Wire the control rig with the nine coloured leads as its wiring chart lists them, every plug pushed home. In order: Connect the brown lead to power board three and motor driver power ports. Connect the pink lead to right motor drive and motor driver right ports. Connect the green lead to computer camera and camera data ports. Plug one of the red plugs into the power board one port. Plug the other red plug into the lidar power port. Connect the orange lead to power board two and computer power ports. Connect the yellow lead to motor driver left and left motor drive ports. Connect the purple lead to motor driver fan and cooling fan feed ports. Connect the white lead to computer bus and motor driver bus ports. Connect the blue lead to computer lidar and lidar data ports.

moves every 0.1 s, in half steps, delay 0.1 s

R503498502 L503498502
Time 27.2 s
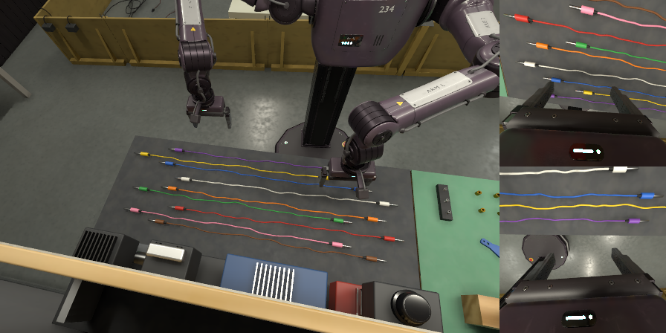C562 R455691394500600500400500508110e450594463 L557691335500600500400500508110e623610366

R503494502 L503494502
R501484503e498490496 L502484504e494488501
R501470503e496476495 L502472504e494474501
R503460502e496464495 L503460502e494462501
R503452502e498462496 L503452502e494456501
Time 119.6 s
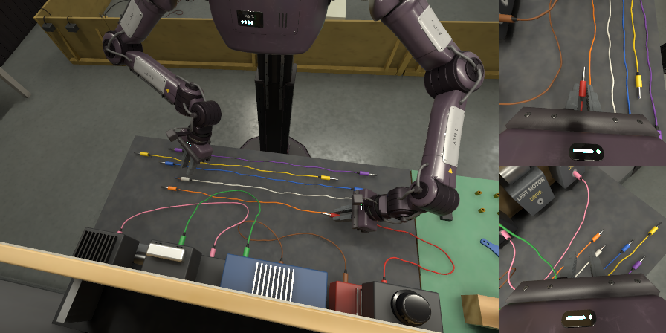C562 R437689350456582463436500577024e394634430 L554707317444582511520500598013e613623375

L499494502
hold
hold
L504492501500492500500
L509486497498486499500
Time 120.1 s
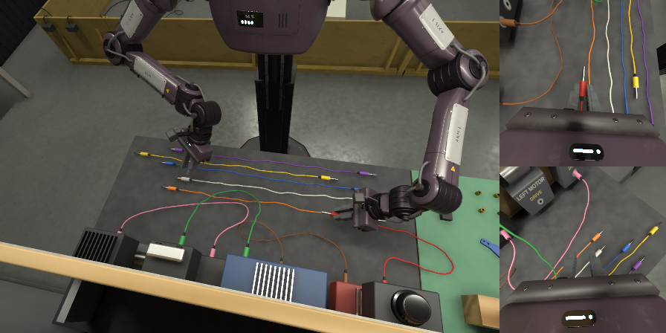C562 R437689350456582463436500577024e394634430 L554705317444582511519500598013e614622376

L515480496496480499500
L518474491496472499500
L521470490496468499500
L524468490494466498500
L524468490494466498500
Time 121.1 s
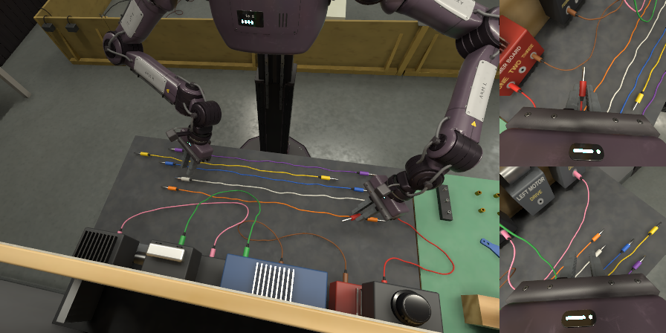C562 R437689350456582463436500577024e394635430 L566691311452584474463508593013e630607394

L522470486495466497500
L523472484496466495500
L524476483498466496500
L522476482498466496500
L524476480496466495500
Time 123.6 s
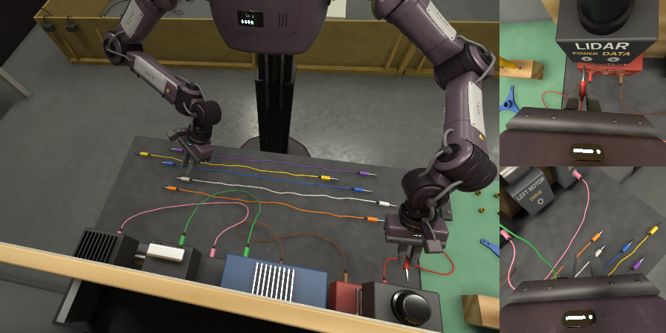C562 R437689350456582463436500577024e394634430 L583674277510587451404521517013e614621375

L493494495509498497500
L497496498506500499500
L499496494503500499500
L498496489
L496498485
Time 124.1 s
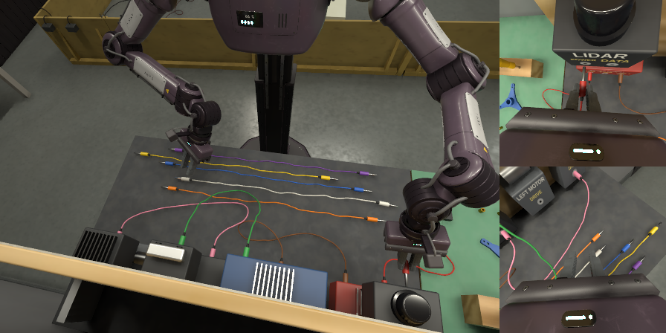C562 R437689350456582463436500577024e394634430 L582673275511590457404521517013e609621370

L494498481
L495496475
L495498475
L494496474497498501500
L494496474
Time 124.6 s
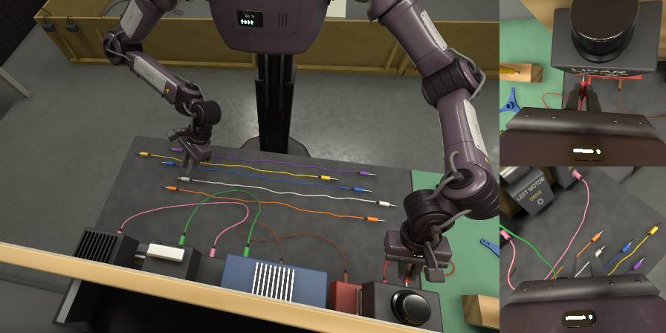C562 R437689350456582463436500577024e394634430 L581674269512590458404521518013e605621365

L495494472
L495494472
hold
hold
L499494494
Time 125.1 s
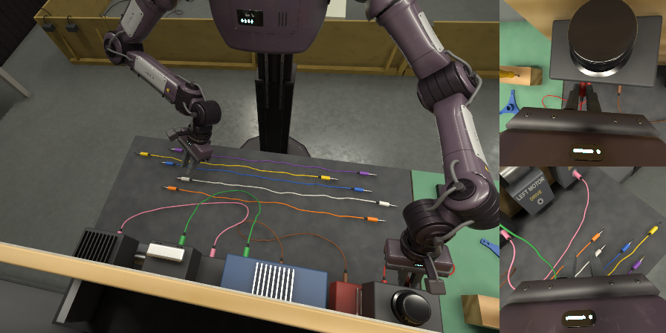C562 R437689350456582463436500577024e394635430 L580674266512590459404521517013e602621363

L500494500
L502494504
L502496508
hold
hold
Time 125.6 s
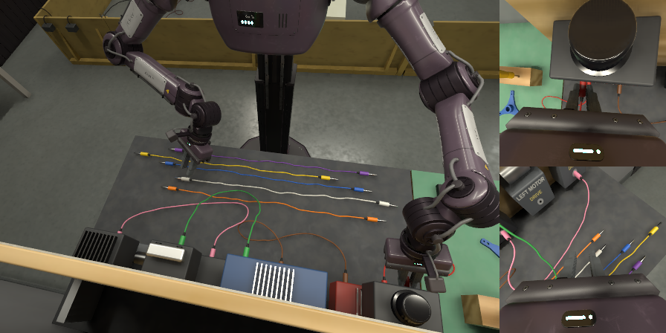C562 R437689350456582463436500577024e394634430 L580674266512590457404521517013e604621365

R499498504500500500503 L500496507500500500514
L500496507500500500512
hold
hold
L499494504
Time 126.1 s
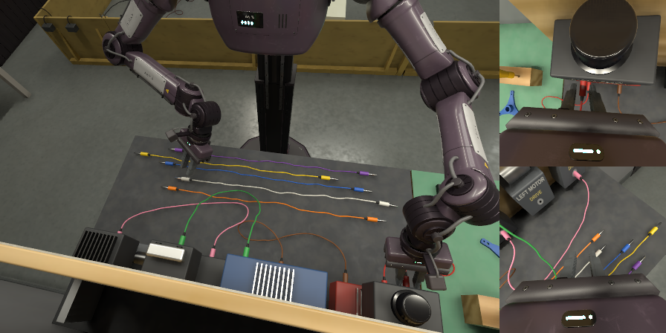C562 R437689350456582463436500577027e394634430 L581674267511589457404520517025e605621365

R498504503500502500500 L500484514
R494508505500506500500 L498472530
R490510508500508500500 L501466554498500499500
R488510511500510500500 L506464572494500501500e554474538
R486514513498512499500 L511470590492500502500e575456557
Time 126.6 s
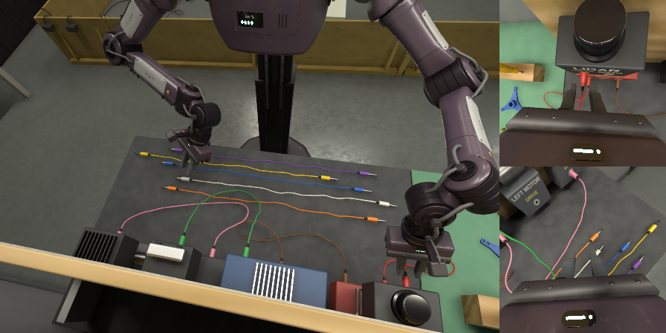C562 R435691351454582466439500580027e394635430 L581668275512589455404521517025e612619371

R486516513498514499500 L514482600491500503500e576456572
R486516513500514500500 L514502600487494505500e573450584
R486514513500512500500 L513518597482488505500
R484514513500512500500 L510532587479484505500
R484514513500514500500 L507542578479480505500
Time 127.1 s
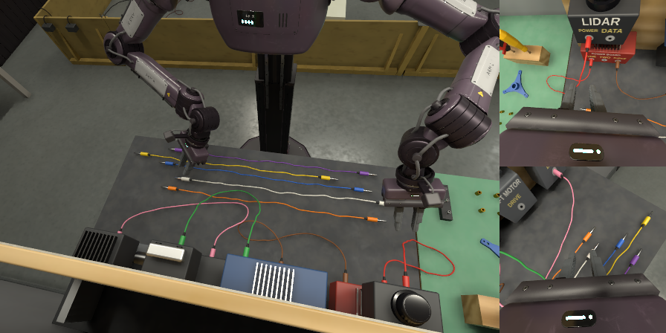C562 R432695354451582471450500586027e394635431 L584667301513582444402520507025e631600393

R485512511500514500500 L506548569479478505500
R485512514500514500500 L506546562481476504500
R484510516500514500500 L509544555483472503500
R486508517500512500500 L509542550488470504500
R486508517500512500500 L508538545492468504500
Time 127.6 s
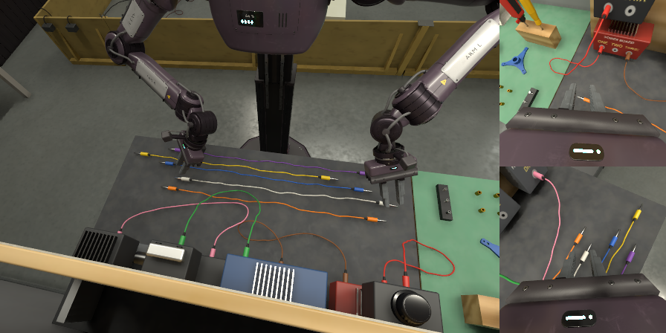C562 R428698357447582478462500592027e395635433 L586680318525572435403516481025e634593398

R486508517499514502500 L507534536497466505500
R486508517500514500500 L503530527499466504500
R486508517500514500500 L501526520501466506500
R487510515500514500500 L501526520501464506500
R486512513500512500500 L504528522501464506500
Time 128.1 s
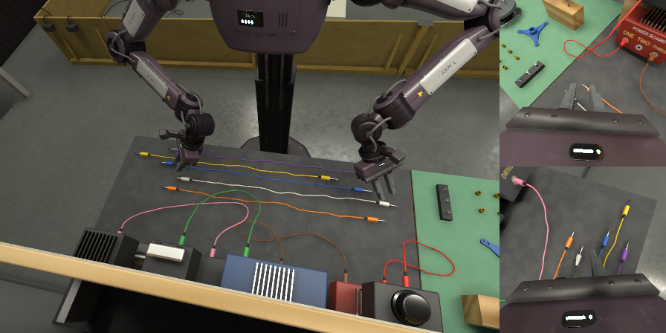C562 R424701361445582485474500597027e395636434 L588689326541573445414511450025e630612403

R487516508500512500500 L504528522501464506500
R487520505500514500500 L504526522501466506500
R488526499500514500500 L502526521501466506500
R490532493500512500500 L502528518500466507500
R490530486500510500500 L503530514500464507500
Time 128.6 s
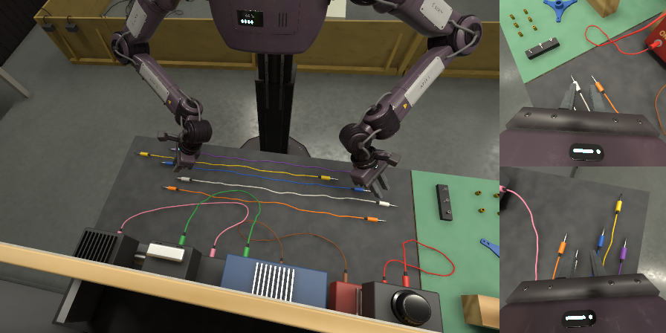C562 R420707362443582492486500599027e399640434 L588697331553576462435507425025e621630411

R491526482500510500500 L502532511500464507500
R490522476500508500500 L499534502498466506500
R490516472500506500500 L496538495498466506500
R491510467498506499500 L496540485498466506500
R492504465 L492540473497468508500
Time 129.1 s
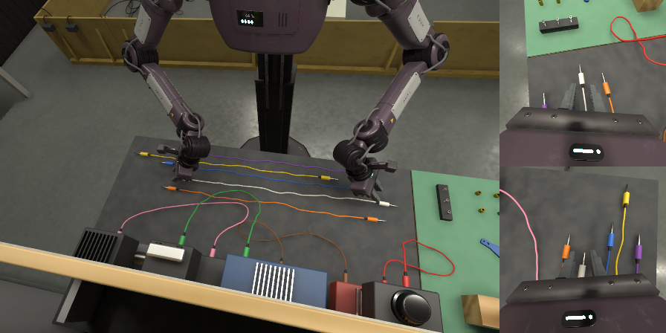C562 R418713355443582497494499600027e405645430 L588708332557580480463503407025e609642410

R494502469499502502500 L490530459498472506500
R495500472499502502500 L488518448497478505500
R495498479500502500500 L489508449498484503500
R497498486 L491500460499490502500
R497498493 L494498477499494502500
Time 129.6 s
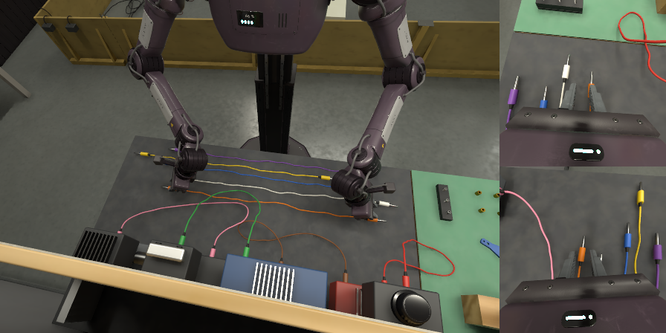C562 R416714347443582498497500600027e408647425 L586714319557582492485501401025e598648399

R499498497 L497498491
L501498498
hold
R501500503
hold
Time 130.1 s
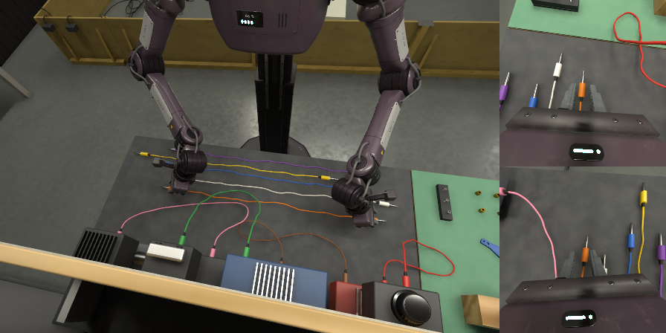C562 R416714346443582498497500600027e409647425 L586714316557582492486500401025e597649398

R501500503500502500500 L499500502
R499504504500504500500 L499506502498502499500
R498510506500506500500 L502514501498504499500
R498518506 L502518501
R498524506498504499500 L501520503
R499520504 L499516502
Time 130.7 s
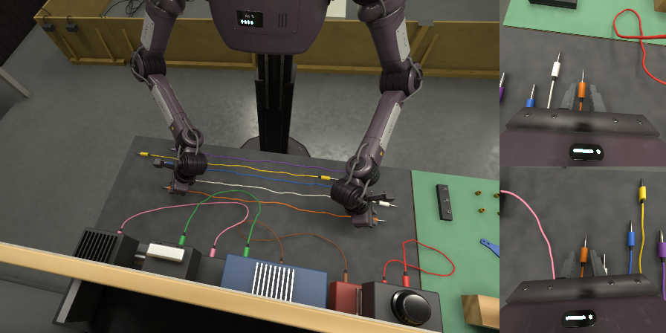C562 R416717347443582500500500600027e410648425 L586717316557582491485500401025e597648397

R501510503 L499508502
L499502502
R499500502
hold
R499500502500500500473 L501500503500502500475
hold
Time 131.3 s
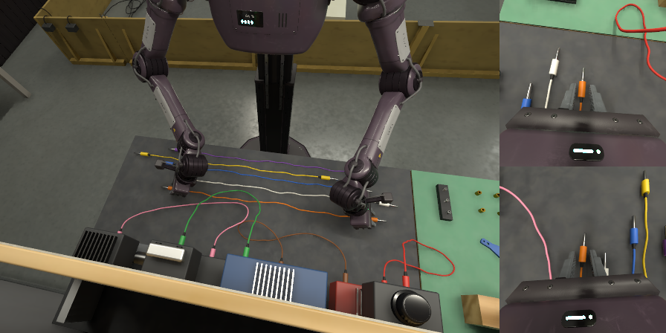C562 R416719347443582501501500600027e411648424 L586719316557582491485500401025e597648397

L501500503500500500500
hold
L500500500
hold
R500498500 L500498500
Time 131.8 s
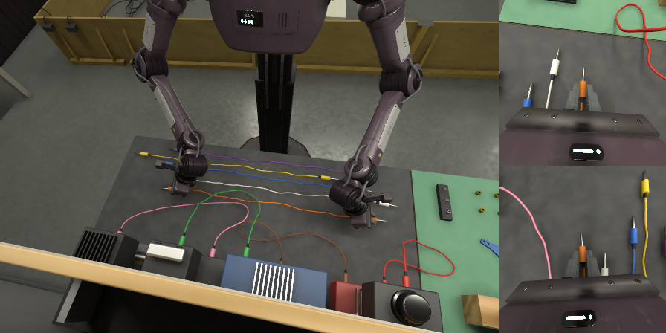C562 R416719347443582501501500600013e411648424 L586719316557582491484500401013e597648397

R500486500 L500484500
R501468503 L501466503
R501450503 L501450503
R499442504 L501442503
R499452502 L501452503
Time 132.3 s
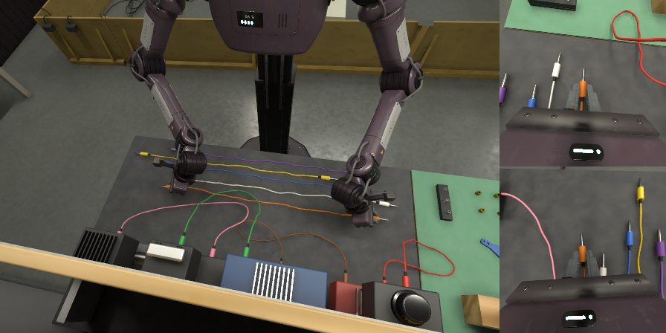C562 R416711347443582500501500600013e408646425 L586711316557582490484500401013e598648399

R499468502 L501468503
R499484502 L502484501
hold
hold
hold
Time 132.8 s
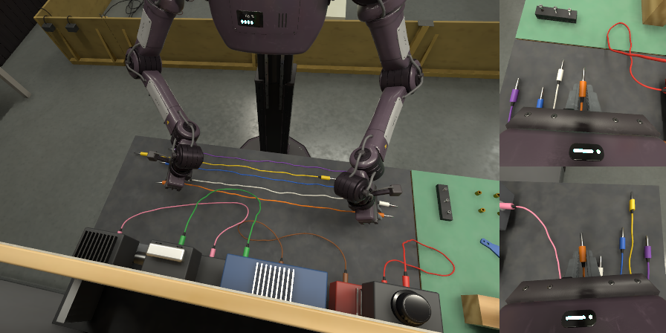C562 R416706347443582501501500600013e406645425 L586706316557582491484500401013e598648400

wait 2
R509486501498494506500 L499492504500506500500
R519472501498490511500 L499486509503514499500
R525458503494486515500 L501478513506520499500
R534450504492482519500 L500474514507524497500
R539442503491478520500 L497476515508528496500e506498519
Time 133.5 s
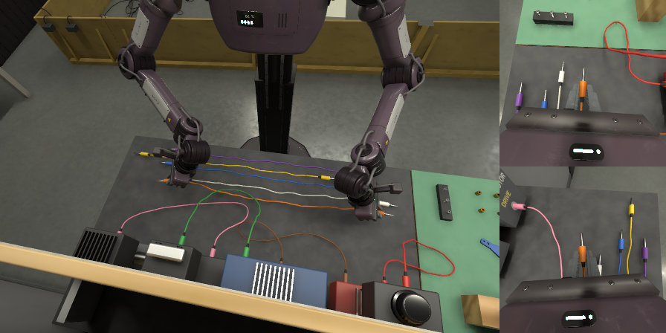C562 R421699347436576492492503600013e400639419 L586702318556582486473503404013e601647404

R545440502491476520500 L496480512509532497500
R552446499489476516500 L496484509509532497500
R557454498489474512500 L496488509508532496500
R566464497488470506500 L495490507506532495500
R571472493489468502500 L495494507506532495500
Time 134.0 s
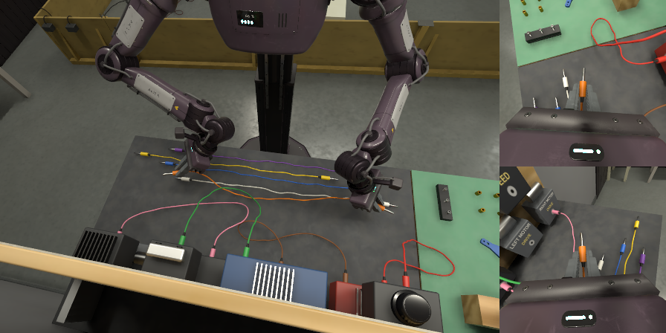C562 R435685347430564468467511594013e396630406 L584698320553581476445512417013e605645408

R573482490489468498500 L495494507508532496500
R576488489492466494500 L494496505508532496500
R576490489493466493500 L492496504505532493500
R577490487494466491500 L492498504505532493500
R577492487494466491500 L493502500505532493500
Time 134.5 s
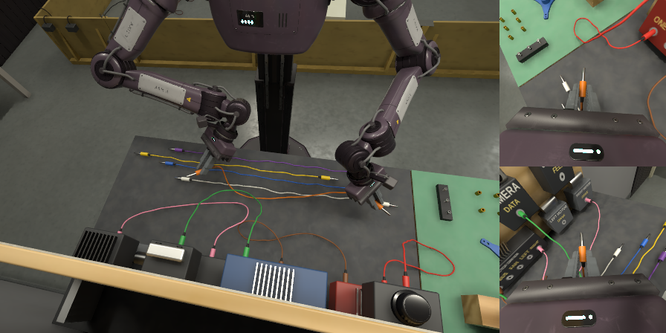C562 R455681344447562443440520578013e400626396 L583697321549580465424520439013e612640409

R580492487495466489500 L491504499505534493500
R584490480496466488500 L491508496506534492500
R586490474499466487500 L491510496504532491500
R589492467501468488500 L491510496503532492500
R591492460501470488500 L491510496503532492500
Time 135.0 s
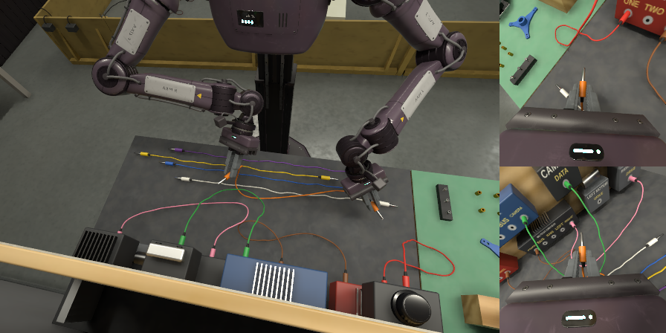C562 R479678338474564428421529554013e406625387 L581699320542578454410529466013e621628401

R588490457504474488500 L489510495503532492500
R587490455506476487500 L492510494501532491500
R585490454505476489500 L491512496500532493500
R585490451505476489500 L491512496500532493500
R585492451507476490500e560534498 L489514488500534490500
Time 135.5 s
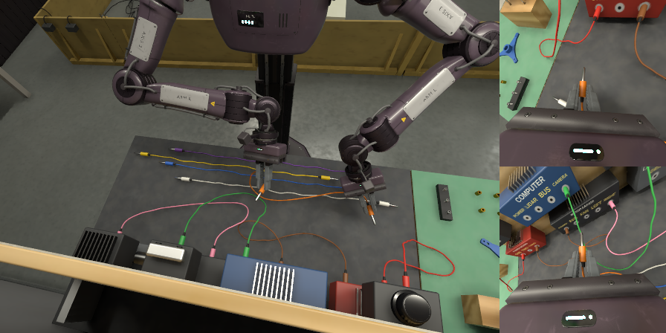C562 R504676325498569428414536536013e419634387 L578703318533576444407536495013e626615391

R585492451507476490500e566528492 L488514472498532492500
R582492448507476490500e568522489 L483516447499524494500
R579494445508478491500e571514486 L479520425501516496500e469530467
R563494434507482493500e566498478 L478514412
R542498425506484495500e557486471 L478508409
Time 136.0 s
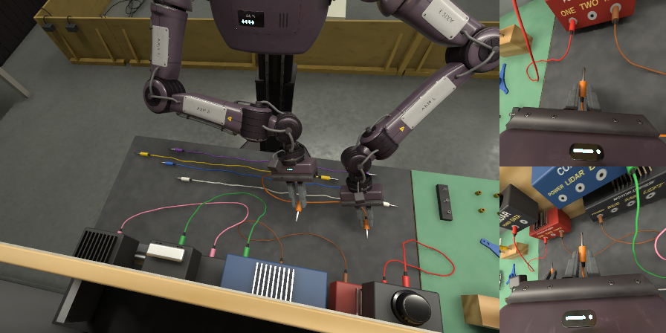C562 R527674310519573435411541520013e438639383 L575708303524574438411542516013e620619384

R513500424 L481504419
R492500431 L483498433
R484498445 L488496450
R488496460 L492494463
R492496477498500499500 L495496479
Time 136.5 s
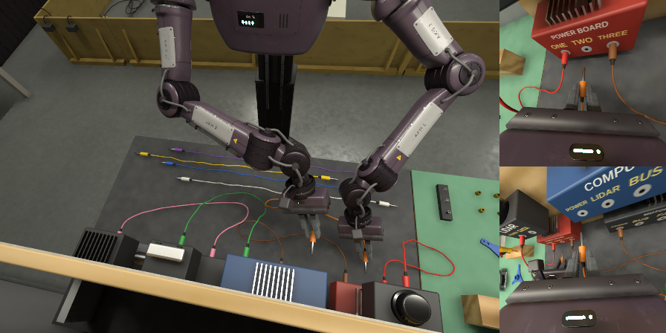C562 R530675292524574438411542516013e445634377 L571709283524575438411542516013e611626376

R495498489 L497496491
L499498497
L497498501
hold
hold
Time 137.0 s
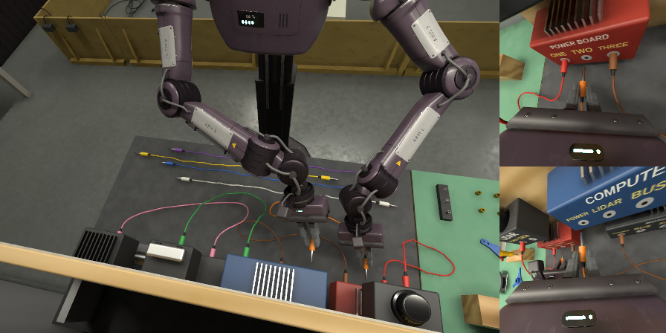C562 R530675289524574437411542515013e445634377 L571709281524575438411542516013e610626376

hold
hold
R496498502
R495498504
hold
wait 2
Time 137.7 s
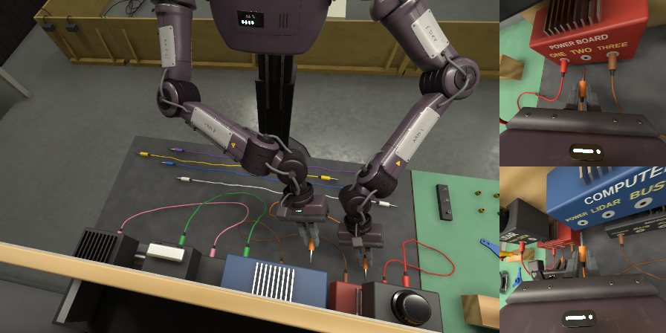C562 R529675289524574437411542515013e444634377 L571709281524575438411542516013e610626376

R492500490 L494496488
R486500478 L490496476
R489498478 L490498476
R493498483 L493498483
R493498485 L496496485
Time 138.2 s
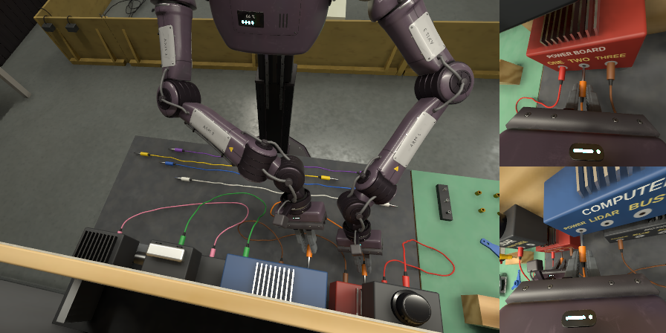C562 R527675284524574437411542516013e445632376 L569709276524575438411542516013e607628373

R494496484e509484487 L497496483
R493498478e513482485 L494498477
R493498475e516484484 L494498474498500499500
R492498473 L495498472
R494498474 L494496474
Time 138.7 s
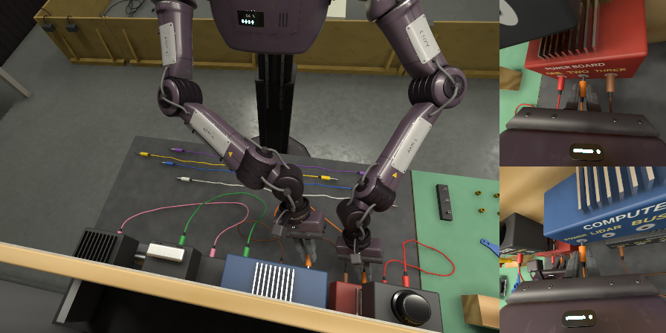C562 R526675279524575438411542515013e448629373 L568709271525575438411543516013e603629370

R493498471 L494498469
R494498474 L493498471
R495498479 L495498479
R495498487 L496496485
R496498492 L497496491
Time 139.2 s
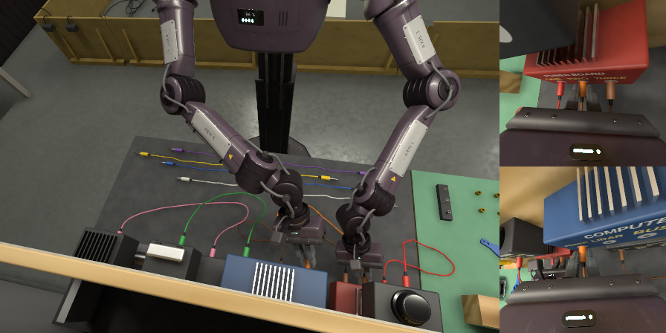C562 R526675277524575438410542515013e450628372 L568709268525575439411543516013e600629368

R498498499 L498496496
R499498502 L499496502
R499498504 L498496503
L498496503
hold
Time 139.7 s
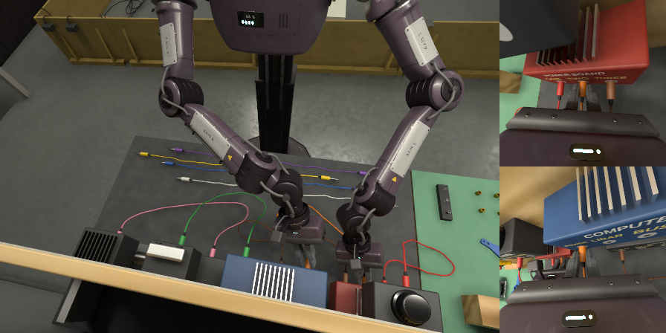C562 R526675277524574438411542515013e448629372 L568709268525575438411543516013e602629369

R498498503
hold
R498498503500500500514 L498496503499500502517
R498498503500500500511
hold
hold
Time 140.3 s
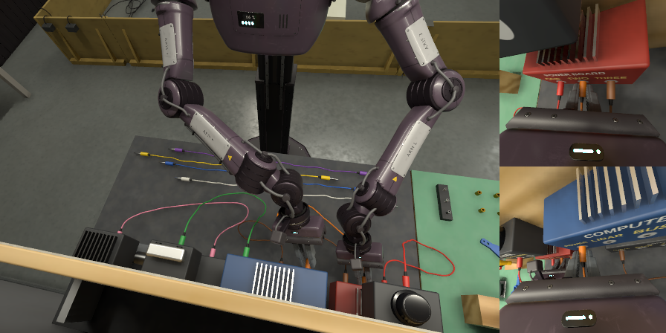C562 R526675277524574438411542515021e448629373 L568709268524575438410542516024e602629369

hold
R499498504
R498496506
R496486519 L498490511e502492497
R491476535 L496482524
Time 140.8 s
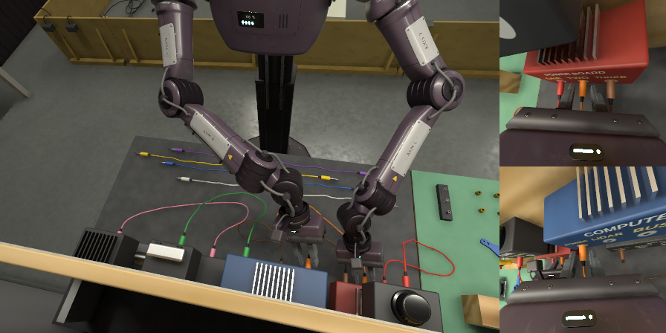C562 R526674278524574438411542515024e447630373 L568708269524575438410542515030e603628370

R480472557500504500500 L497476537500498500500
R469474573501510503500 L498476549499494502500
R460478582501512503500 L500476556499488504500
R453484586502516504500e463532540 L502482560501484506500
R445490586501518506500e468532543 L503486558502482508500
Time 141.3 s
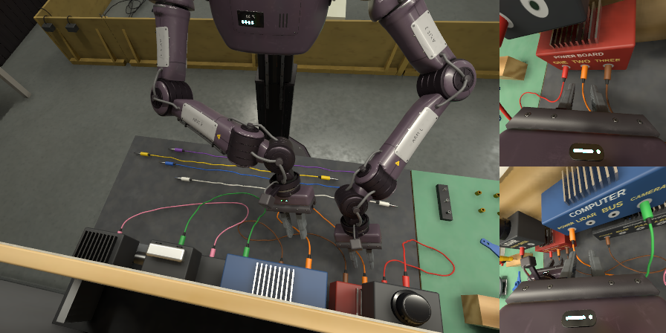C562 R517668297517575436412540524024e436638383 L567703282527575440408539508030e610627376

R439494582501520506500e470536550 L506488558502480508500
R432504577503522507500e472534554 L506488558500480507500
R427510571503524507500e471528556 L506488558500480507500
R420516564503524507500e465520554 L506488558500478507500
R416522559505524506500e461516553 L506488558500478507500
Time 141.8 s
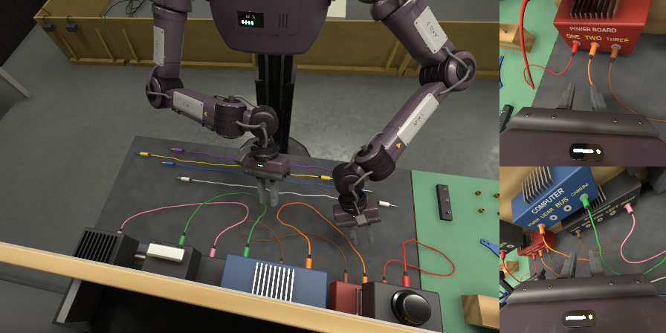C562 R498669317500576436416535542024e426646398 L569700298531578445406531490030e614630386

R414526555505526506500e459506552 L505486557499480509500
R413528552504526505500e455502547 L506486558499480509500
R414528550503524507500 L507486556500480507500
R414528550504524508500 L506488555498480506500
R413528552505526506500 L504490551497478508500
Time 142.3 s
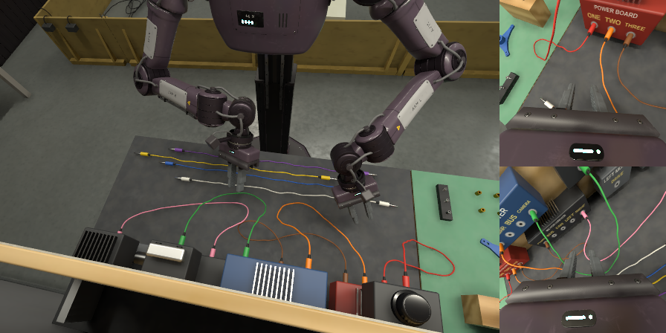C562 R475677331481578441426529561024e413646412 L571696313535580451407523472030e615634398

R413528552507526505500 L501494547497478508500
R414528550507524505500 L498500542497480508500
R414526550504524505500 L494504537497480508500
R414526550504526505500 L490508532495480507500
R416526551507526505500 L488512528495480507500
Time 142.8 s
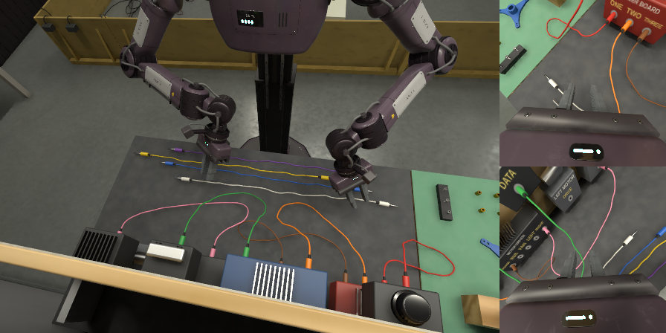C562 R451684344465580451442523578024e401641426 L570697324538581455413515453030e615636405

R416528551507524505500e479484556 L487514525495480507500
R416528551505524503500 L485518526495478507500
R416526551505524503500 L482520522495480507500
R416526551507524505500 L481522521495480507500
R416526551508524503500 L481520524495480507500
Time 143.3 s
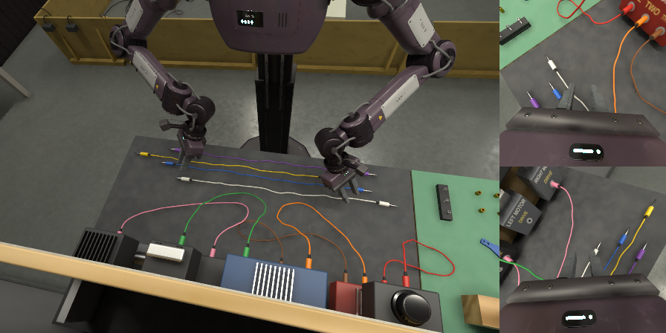C562 R427692357452581465461516591024e395635441 L565702330542582460423508436030e613637403

R416526551508526503500 L480518530495480507500
R418526552506526502500 L478514536494480505500
R419526551506524502500 L477512540493480507500
R418526552508524503500 L477508547494480505500
R419528551506526502500 L474504555494482505500
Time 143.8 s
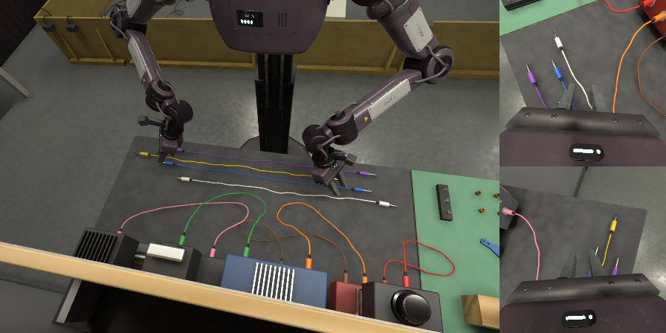C562 R404700370445582483484509598024e396631457 L559706340545582464437500422030e612638400

R419530551506526502500 L472502558494484505500e491506499
R423534549507528500500 L477504557495484504500
R438538540509528501500 L481514548495484504500
R458538529507524500500 L487524533495484504500
R474530516504520501500 L493528517498488503500
